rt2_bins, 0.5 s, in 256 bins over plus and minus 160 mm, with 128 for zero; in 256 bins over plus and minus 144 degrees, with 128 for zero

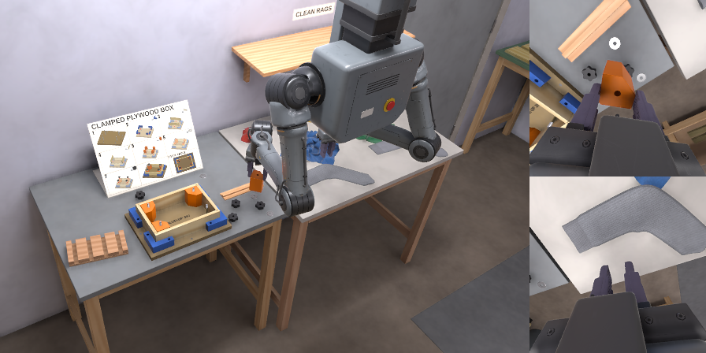R 231 -180 167, 0 0 -100, -23 -97 0, 22. L 267 143 163, 0 0 -100, -78 -62 0, 49. Base. Camera -902 1095 1420, 59 -50 -64, -59 -80 8

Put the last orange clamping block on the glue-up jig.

0 128 128 128 128 128 128 195 132 178 136 128 128 164 147 128 128 128
